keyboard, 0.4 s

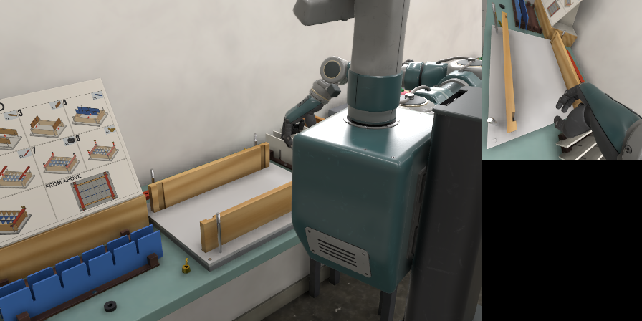R 148 551 1230, 7 99 -8, -100 7 6, 14, tips 16 34 122, 23 62 124, 6 63 124, -10 40 65, -22 39 59. Base. Camera 660, -1 43 90, 100 3 0

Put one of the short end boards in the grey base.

> d30 f2 w57 i3 e27 l1 z11 thumb 0 -5 1 index 0 3 1 middle 0 3 1 ring 0 0 1
